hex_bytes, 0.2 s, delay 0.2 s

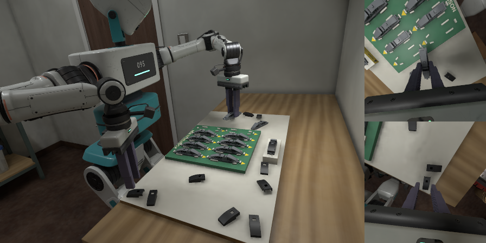R -186 360 501, 0 100 0, -13 0 -99, 34. L 181 337 866, 0 100 0, -58 0 81, 22. Base. Camera 426, -5 37 93, 99 12 0

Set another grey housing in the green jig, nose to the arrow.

800800800800800800BC88066F78308087F5C52FFF800800800
